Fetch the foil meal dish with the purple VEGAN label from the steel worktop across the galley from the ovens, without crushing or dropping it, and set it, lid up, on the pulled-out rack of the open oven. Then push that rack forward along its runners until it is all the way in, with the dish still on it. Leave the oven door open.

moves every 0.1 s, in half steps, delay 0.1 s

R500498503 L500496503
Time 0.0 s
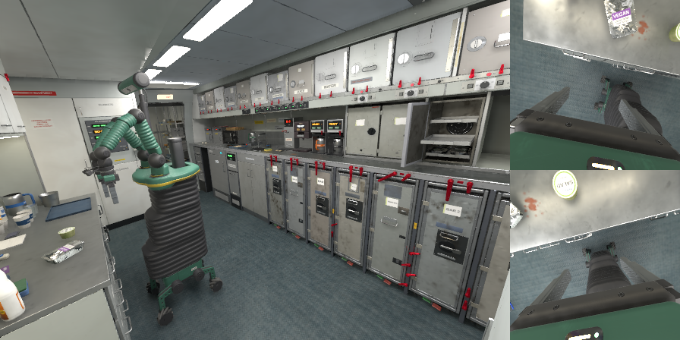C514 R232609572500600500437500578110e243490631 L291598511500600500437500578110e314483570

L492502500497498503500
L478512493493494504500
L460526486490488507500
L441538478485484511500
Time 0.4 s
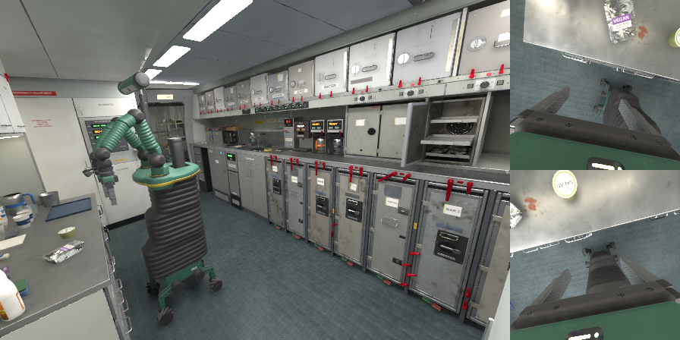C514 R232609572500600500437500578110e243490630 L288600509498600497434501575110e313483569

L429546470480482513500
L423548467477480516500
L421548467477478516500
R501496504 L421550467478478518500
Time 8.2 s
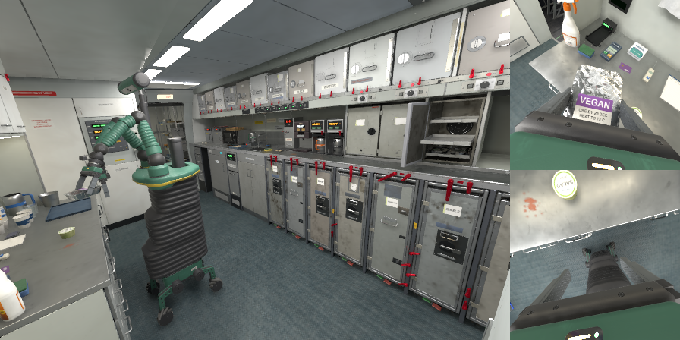C514 R232609572500600500437500578110e243490630 L250583508479582446407500536096e300484600

L501494504500500500497 E501499
L501494504500500500497 E516493
L501496504500500500497 E545482
L500496503500500500497 E579469
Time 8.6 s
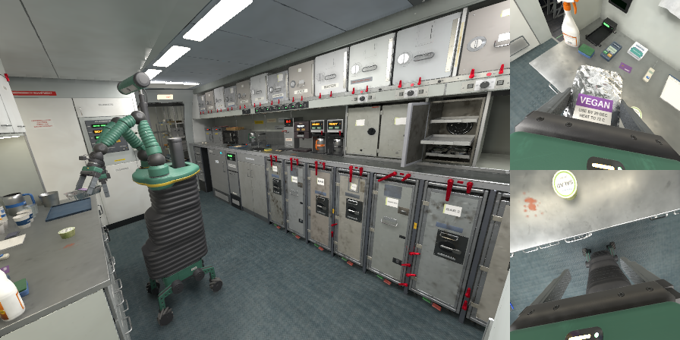C514 R232609572500600500437500578110e243490631 L250583508479582447407500536096e300484600

L501496502500500500497 E605458
L502494503498500501497 E615454
L502494504498500501497 E606457
L501494504500500500497 E580467
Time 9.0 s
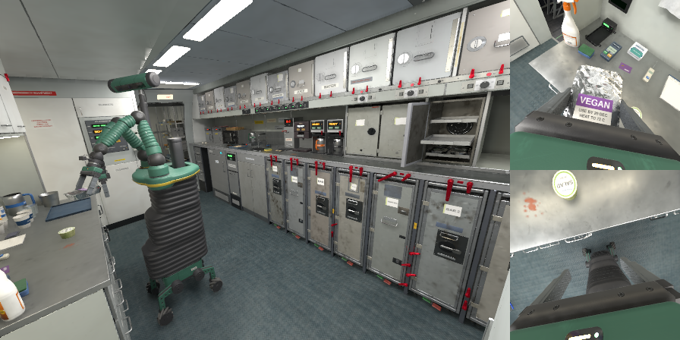C514 R232609572500600500437500578110e243490631 L250583508479582446407500536096e300484600

L501496504500500500497
L502496504500500500497
L502494504500500500497
L500494504500500500497
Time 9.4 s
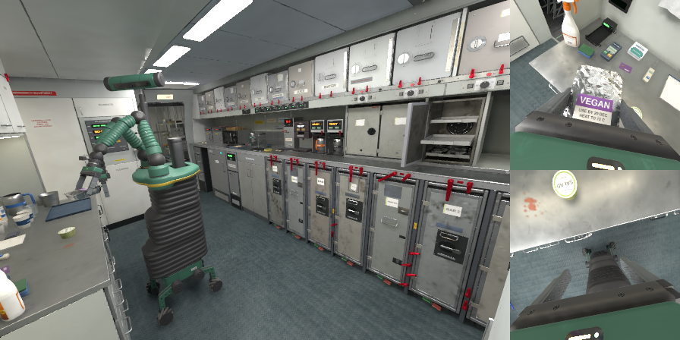C514 R232609572500600500437500578110e243490631 L250583508479582447407500536096e300484600

L500496504500500500497
L502496504500500500497
L502494504498500500497
L502494504498500500497 B500500501
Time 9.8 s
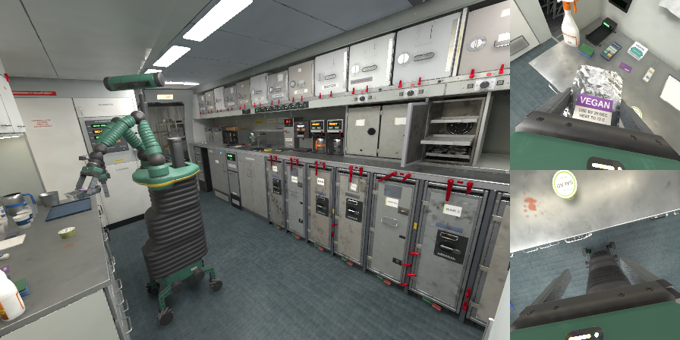C514 R232609572500600500437500578110e243490631 L250583508479582447407500536096e300484599

L502496504500500500497 B500502505
L500496504500500500497 B500505511
B501507518
L506496498 B501510525
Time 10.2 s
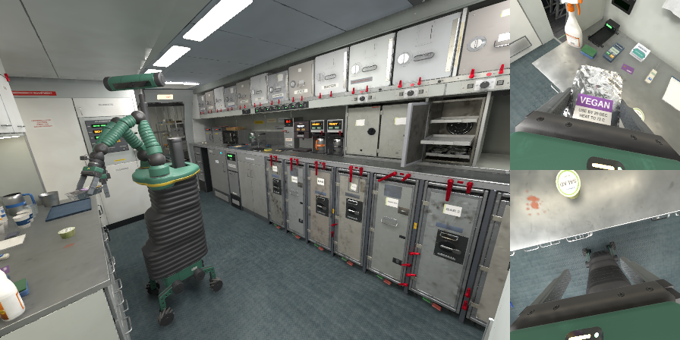C514 R234609570500600500435500576110e244490629 L253583507481582446406501534096e301484599

B501512531
B500515537
B500517543
B501519549
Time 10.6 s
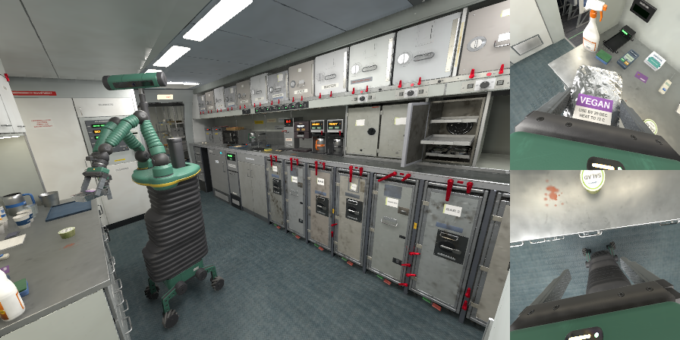C514 R245609558500600500427500569110e248490619 L271583497487582444403500524096e307484595

B501520554
B500523559
B500525563
B501526567
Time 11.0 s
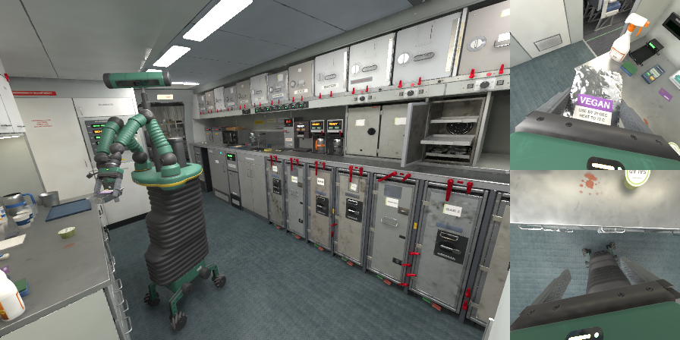C514 R265609542500600500417500555110e257490603 L302583486497582443400500506096e320484589

B501527571
B500529574
B500530577
B501531579
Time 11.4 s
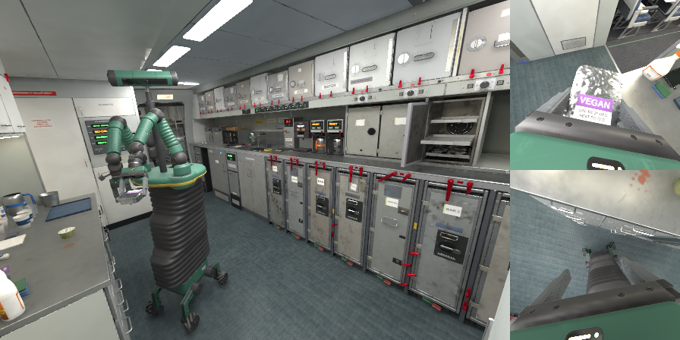C514 R296610527500600500406500535110e274490585 L344583480510582443401500484096e338484585

B501531580
B500531581
B500532582
B500532582
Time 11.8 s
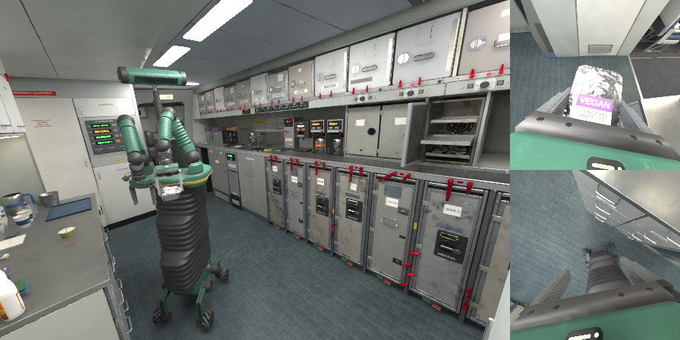C514 R333610518500600500401500510110e297490569 L391583485523582448409500460096e359484585

B500532581
B500531580
B500530579
B500529576
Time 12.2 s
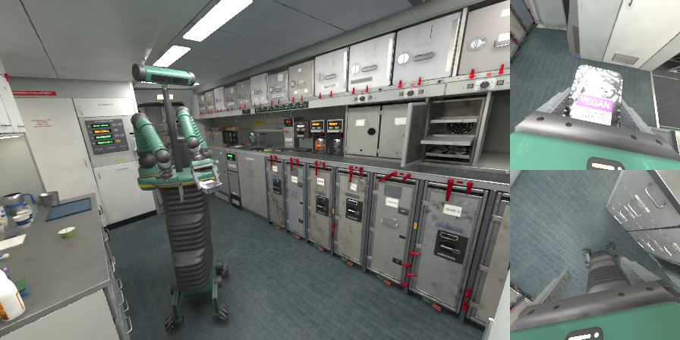C514 R372609519500600500401500485110e324490559 L436583502536582455422500438096e380484591

B500529573
B501528570
B501526566
B500524562
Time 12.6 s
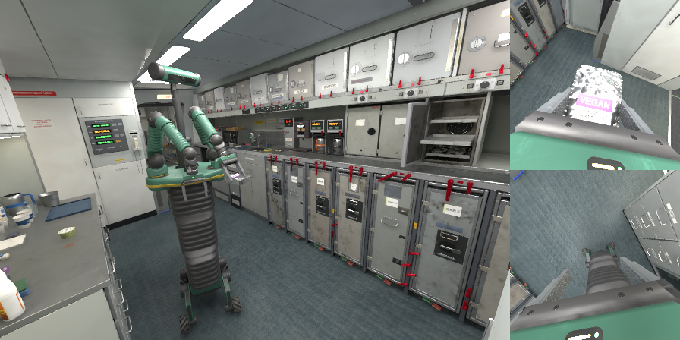C514 R405609529500600500407500463110e349490557 L471583526545582464438500422096e397484600

B500522558
B501520553
B501518547
B500516541
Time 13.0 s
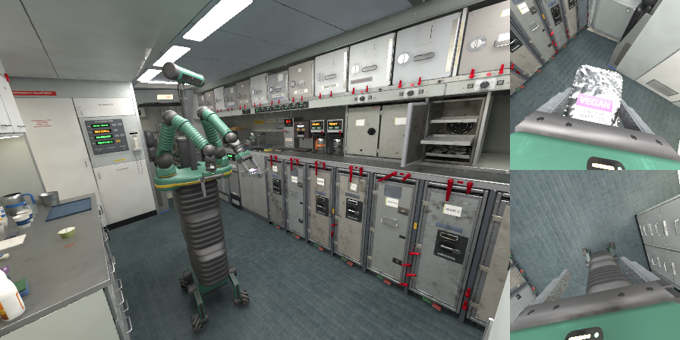C514 R428609541500600500415500447110e370490559 L494583550550582472452500412096e408484610

B500514536
B501511530
B501509523
B500506516
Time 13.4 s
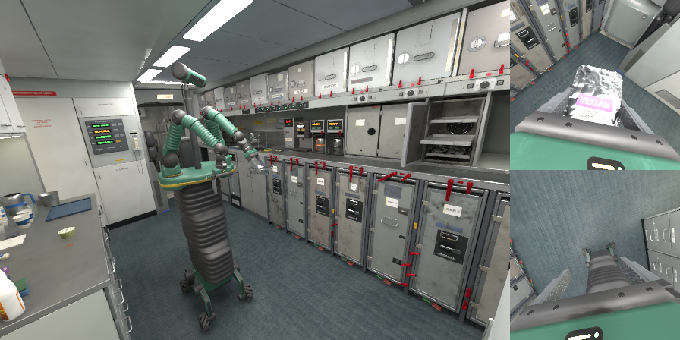C514 R441609550500600500421500439110e382490562 L506583566553582478462500408096e414484617

B500504510
hold
hold
hold
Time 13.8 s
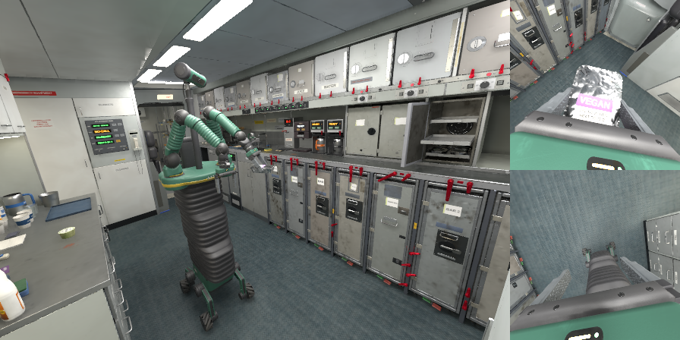C514 R444609552500600500423500437110e385490563 L508583570554582479464500407096e416484620

hold
hold
L498496504500500500497
L498496502500500500497
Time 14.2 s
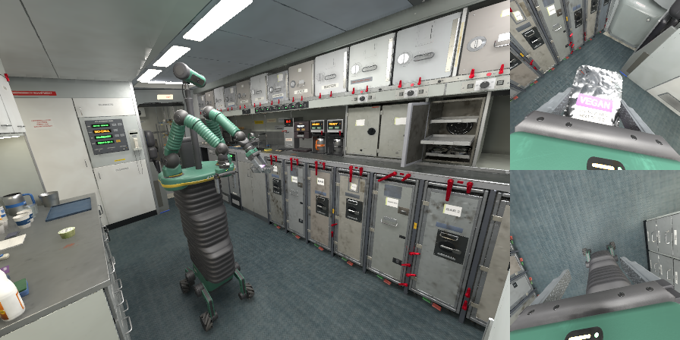C514 R444609552500600500422500437110e385490563 L508583570554582480464500407096e416484620

L496494502500500500497
hold
hold
L496496500500500500497
hold
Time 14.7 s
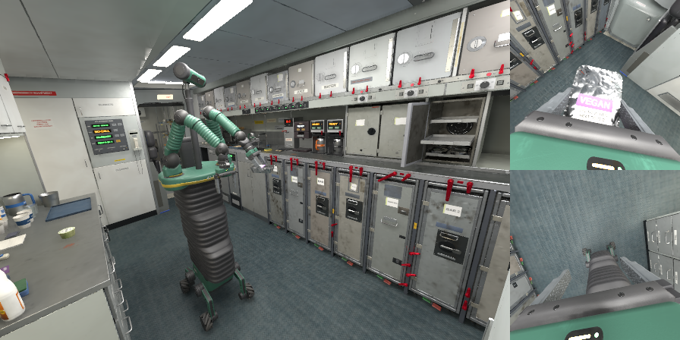C514 R444609552500600500423500437110e385490563 L508583570554582480464500407096e416484620

hold
hold
hold
Le508496506
hold
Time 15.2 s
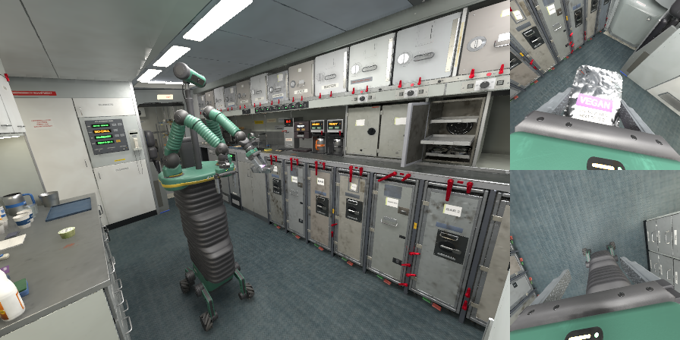C514 R444609552500600500423500437110e385490563 L508583570553582480464500407096e416484620

Le510498507
hold
hold
hold
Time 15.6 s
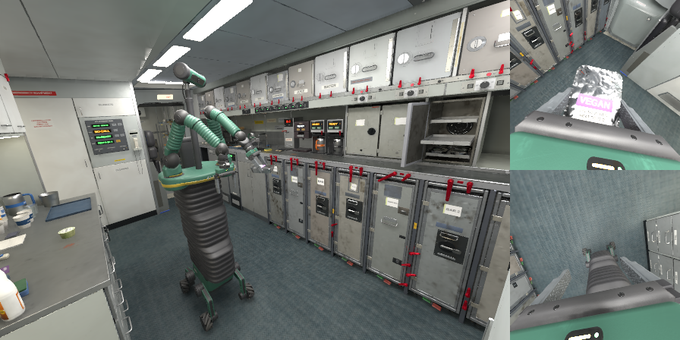C514 R444609552500600500423500437110e385490563 L508583570553582480464500407096e418483621

B502500501
B509502504
B517503508
B526504512
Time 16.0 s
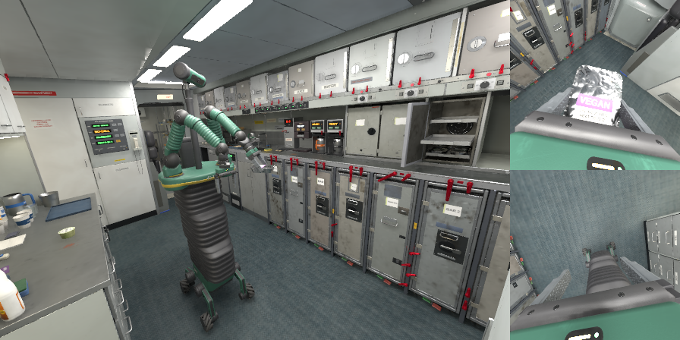C514 R445609552500600500423500436110e387490562 L508583570554582480465500406096e419483620

B534506515
B541508518
B547509521
B553510524
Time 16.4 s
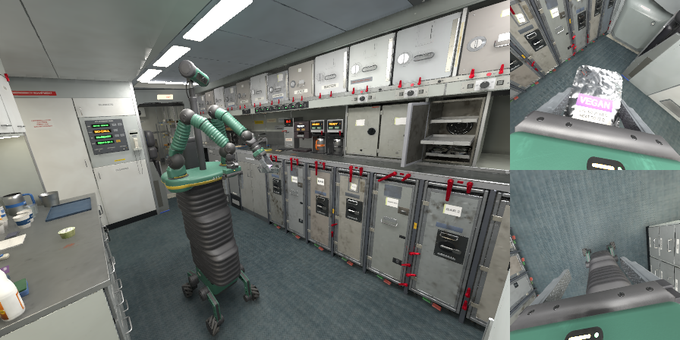C514 R459609545500600500426500433110e401490553 L522583566555582482469500405096e431483613

B557511527
B561512528
B564512529
B566513530
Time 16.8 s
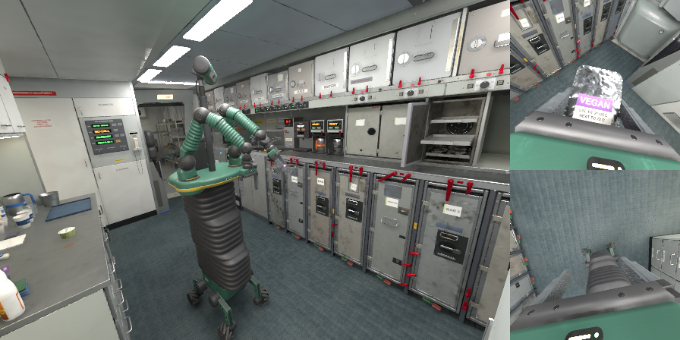C514 R486609535500600500432500427110e427490539 L546583562556582487477500403096e451483601

B567513531
B566513530
B564512529
B562512528
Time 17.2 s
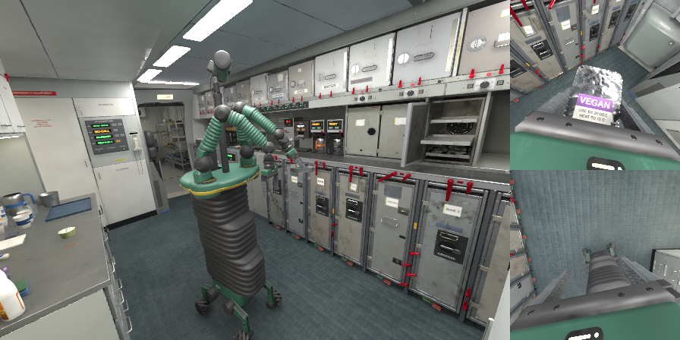C514 R518610527500600500439500421110e458490525 L576583558557582492486500401096e477483589

B558511527
B553510525
B548509522
B541508519
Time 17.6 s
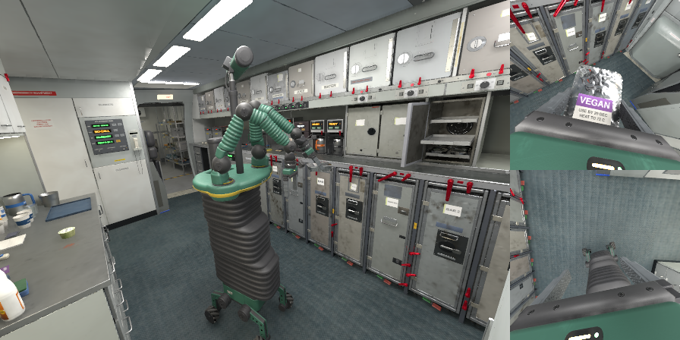C514 R546610522500600500446500416110e487490515 L601583558557582497494500400096e500483580

B534506516
B527505512
B519503508
B510502504
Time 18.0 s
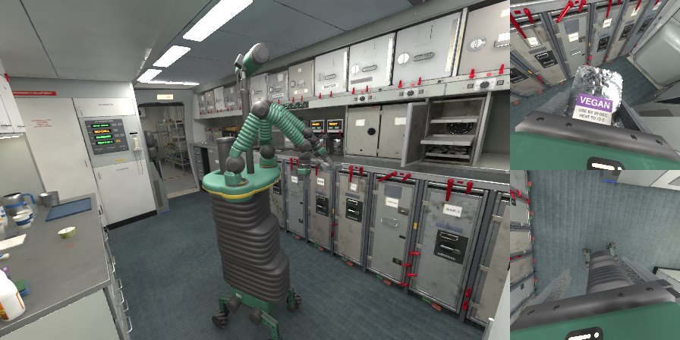C514 R564610520499600500450500413110e504490510 L617584560557582500499500400096e514483576

B504500502
B507499504
B516499507
B526499511
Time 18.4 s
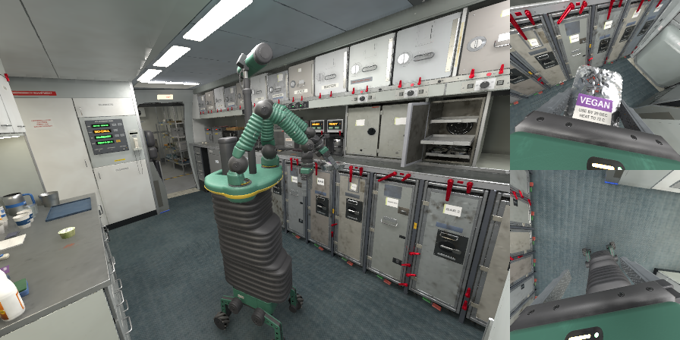C514 R567609520500600500451500413110e508490509 L619583560557582501501500400096e517483575

B535499515
B543499518
B551498521
B557498524
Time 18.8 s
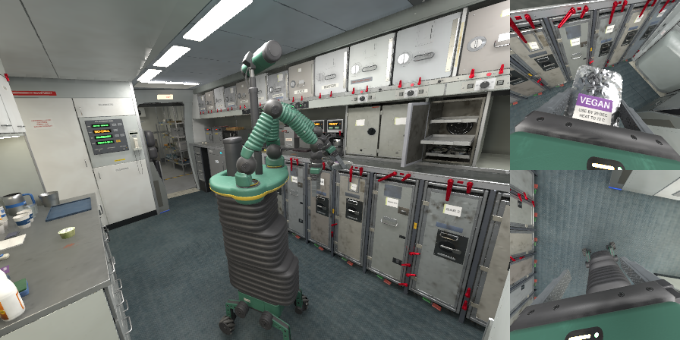C514 R581609516500600500455500411110e524490502 L632583558557582503505500400096e530483569

B561498526
B563498528
B566498528
B567499528
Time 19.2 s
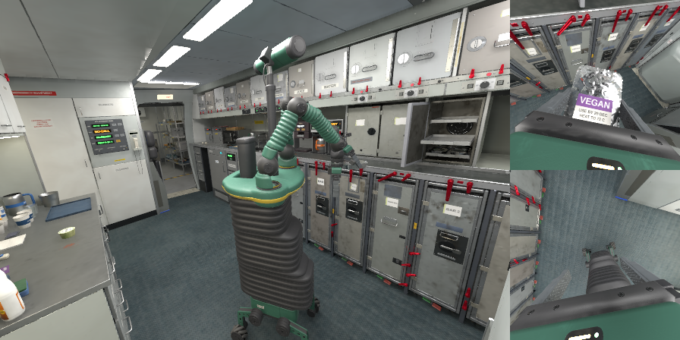C514 R608609510500600500462500407110e552490492 L655583557557582508513500401096e552483559

B566499529
B564498528
B561498526
B557498524
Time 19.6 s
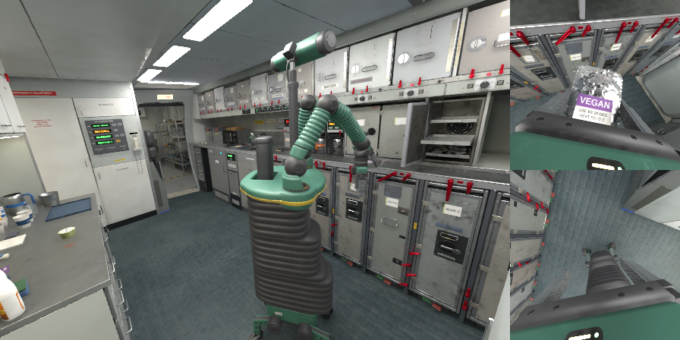C514 R638610507500600500471500404110e583490484 L682583557556582513522500402096e578483550

B551498522
B544498519
B536499515
B527499512
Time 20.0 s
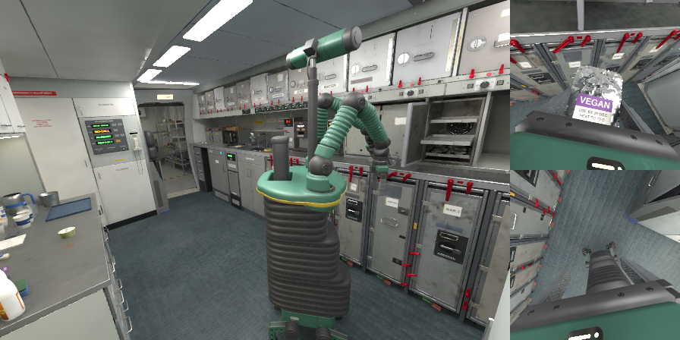C514 R662610506499600500477500403110e608490479 L702584559554582517529500404096e598483545

B518499508
B509500504
B505500502
B508498504
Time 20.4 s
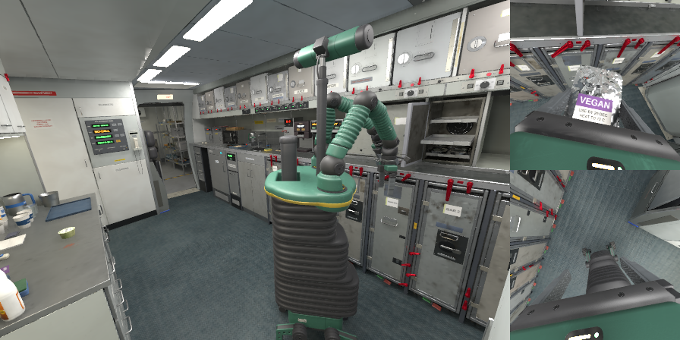C514 R671610506499600500480500402110e618490478 L709584561554582518531500405096e606483544

B516495508
B525493512
B534491515
B541489519
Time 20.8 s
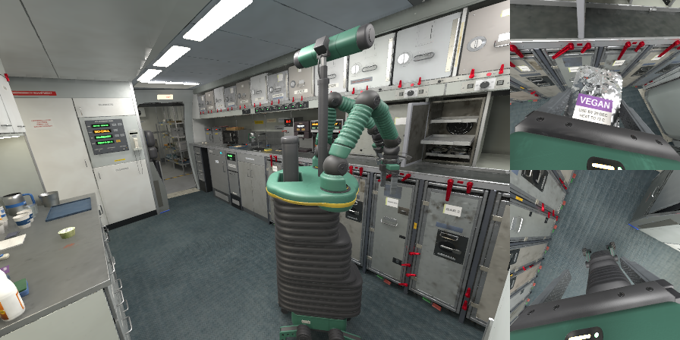C514 R676609506500600500482500402110e625490476 L712583562554582519533500406096e612483541

B547488522
B552487525
B557485527
B561484529
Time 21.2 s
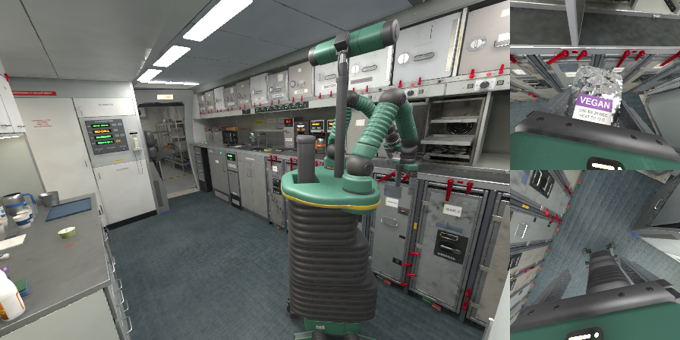C514 R697609503500600500489500401110e648490470 L730583561552582523540500408096e630483535

B564484531
B565484531
B566484531
B565484531
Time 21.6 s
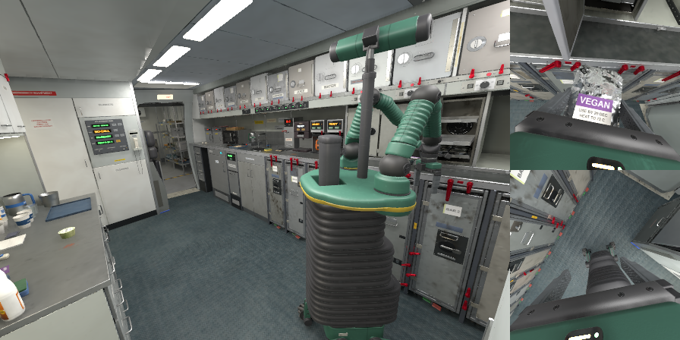C514 R725609502500600500498500400110e679490465 L752583563550582528548500412096e655483528

B563484530
B561485529
B557486527
B551487525
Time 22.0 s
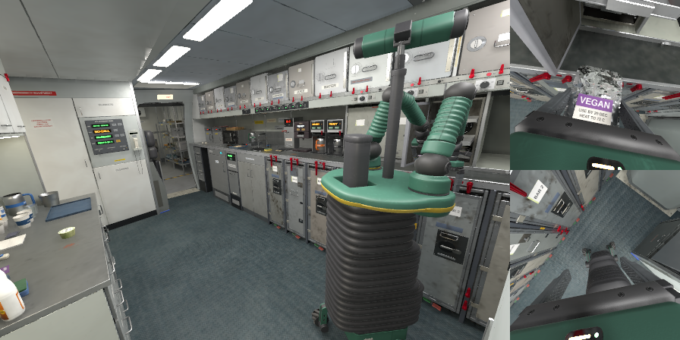C514 R753609504500600500508500400110e710490463 L774583567547582532556500417096e681483523

B545488522
B539490518
B532492515
B524494512
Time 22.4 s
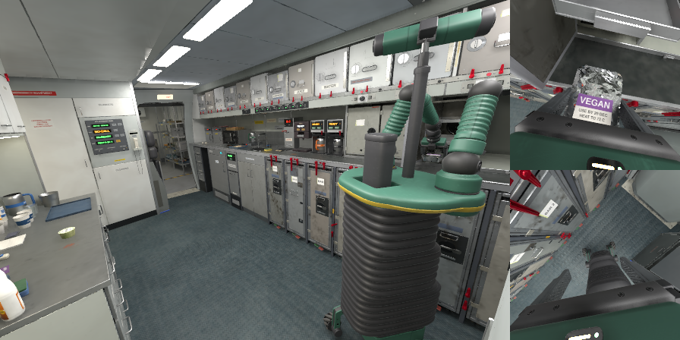C514 R773610507500600500515500401110e733490463 L790583571545582536562501421096e700483521

B516496508
B507498503
hold
hold
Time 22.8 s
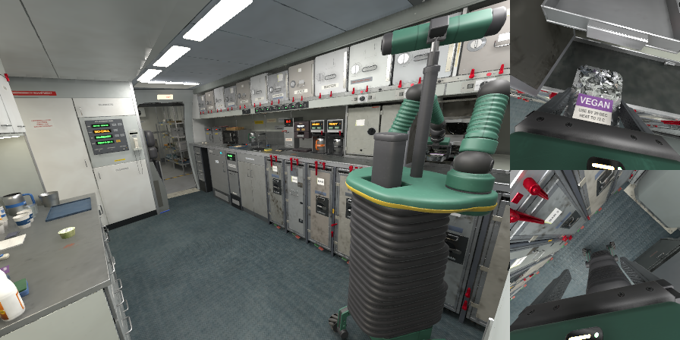C514 R781610509499600500517500401110e741490464 L796584574544582537564501423096e707483521

hold
hold
hold
hold
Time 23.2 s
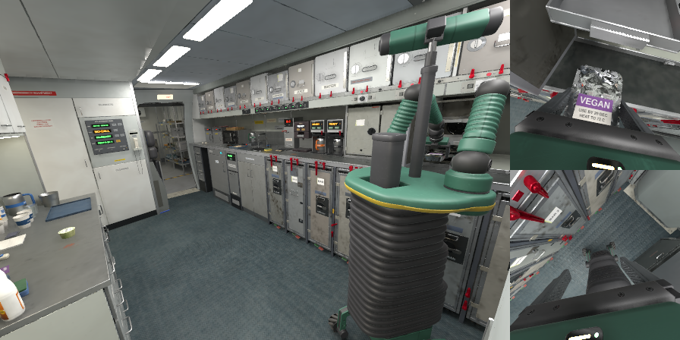C514 R779609509500600500517500401110e741490464 L795583574544582537564500423096e707483521

hold
hold
L495472496
L498450494
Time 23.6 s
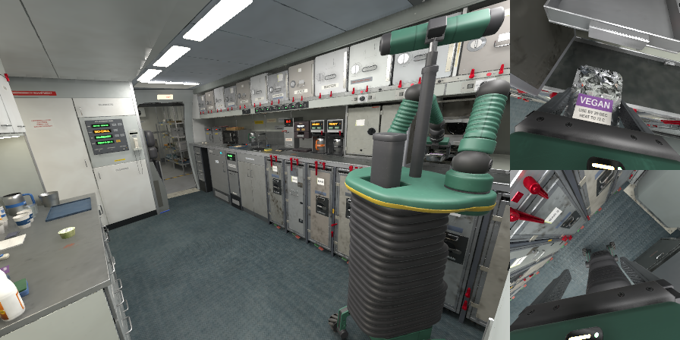C514 R780609509500600500517500401110e741490464 L795583574544582537564500423096e707483521

L501430490
L502414492
L502404492
L506404494502498499500
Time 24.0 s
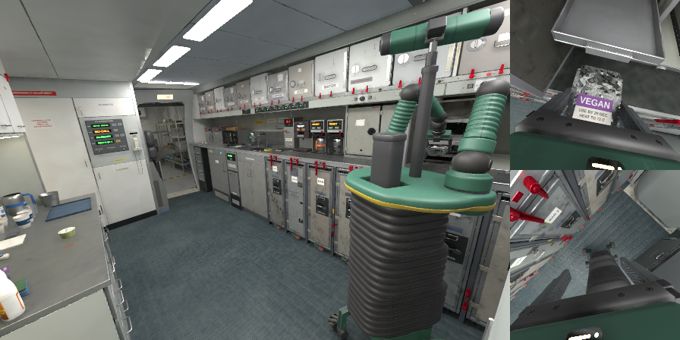C514 R780609509500600500517500401110e741490464 L796570573544582536564500423096e700482520

L517410504
L530420514
L545442531e528488563
L553460542e534488587
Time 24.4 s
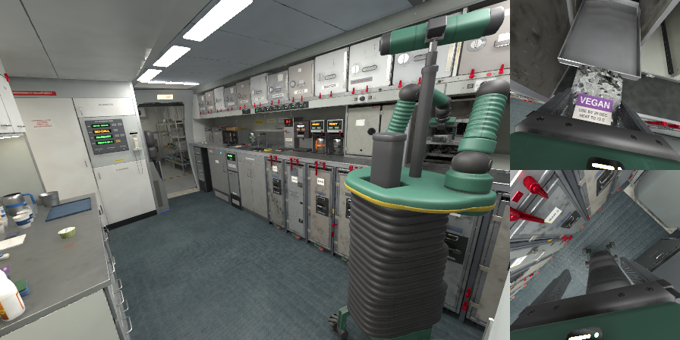C514 R779609509500600500517500401110e741490464 L800552573544582537564500423096e698482519

L543472539e541500531
L534484531e550512474
L527496521e553514471
L526496515
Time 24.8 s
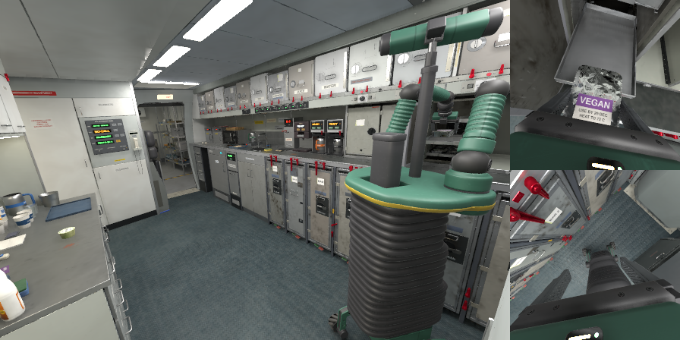C514 R780609510500600500517500401110e741490464 L810546582543582537565500424096e707482527

L533494522
L545492538
L548494543
L540496534
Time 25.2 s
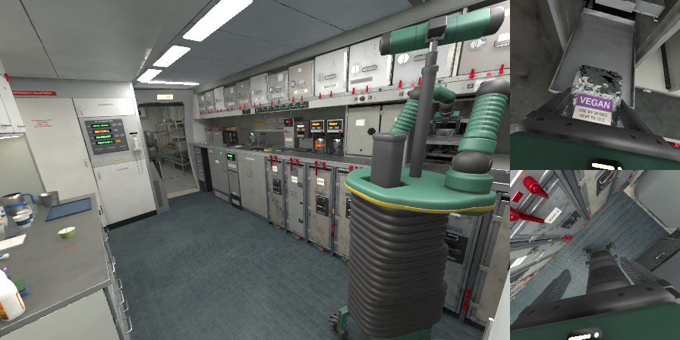C514 R780609509500600500517500401110e741490464 L818546588543582537564501424096e719485526

L523496518
L505494504
hold
hold
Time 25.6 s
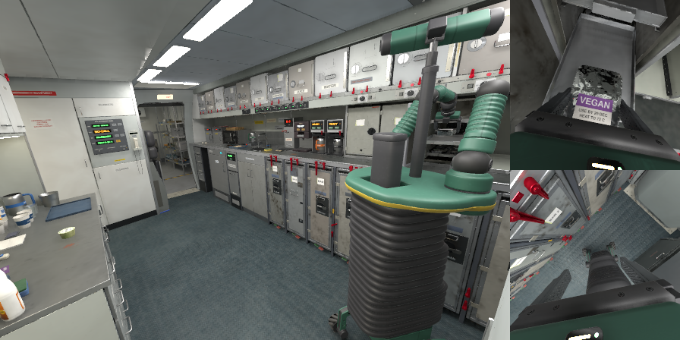C514 R780610509500600500517500401110e741490464 L824546594544582537564500423096e727488527

hold
hold
L515502512
L531510527
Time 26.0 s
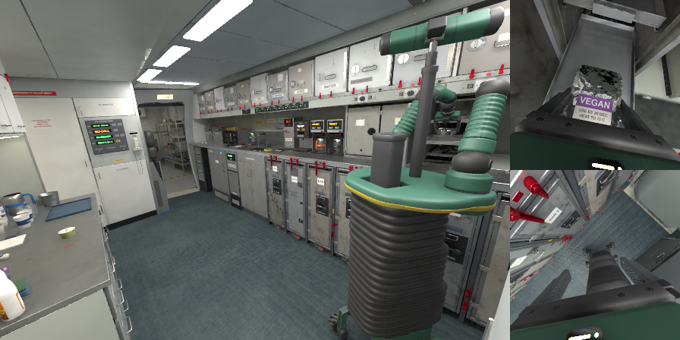C514 R780609509500600500517500401110e741490464 L824546593544582537564500423096e727488527

L544516536
L549520540
L544524536499500498500
L533526529
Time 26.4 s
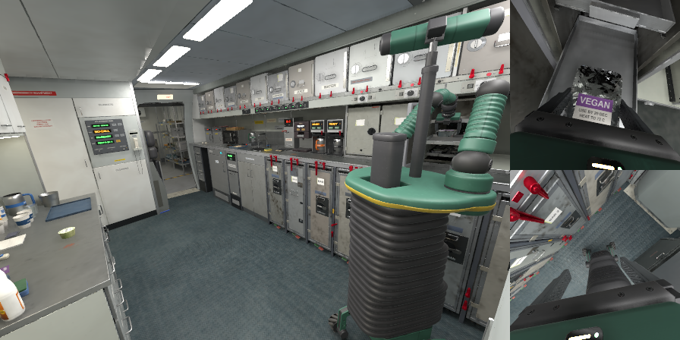C514 R780609509500600500517500401110e741490464 L833550601543582537564501424096e738494531

L520528516
L509530506
L503524501
L499518498
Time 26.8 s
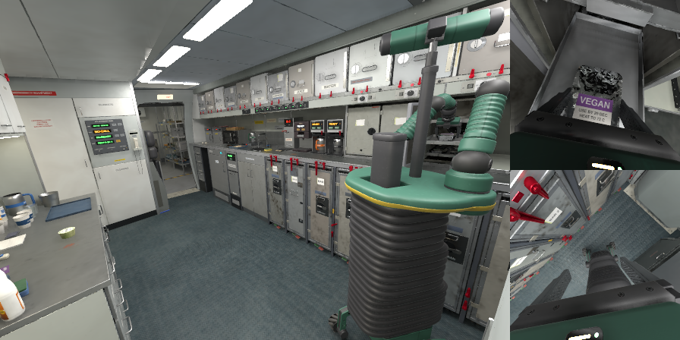C514 R780609509500600500517500401110e741490464 L839558606544582536565500424096e745499535

L498514497
L498512497
hold
L497500495500500500514
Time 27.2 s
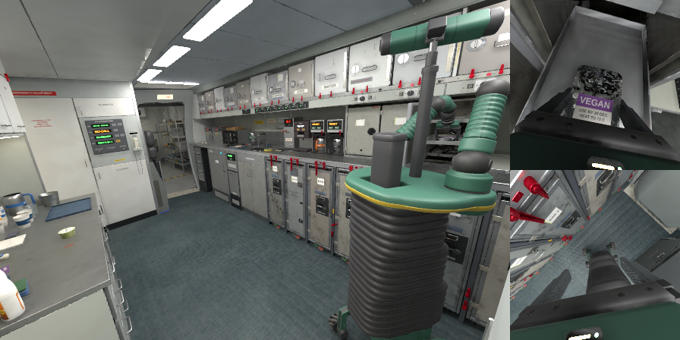C514 R780609509500600500517500401110e741490464 L839562607544582537564500424096e746500535

hold
hold
L498496497
hold
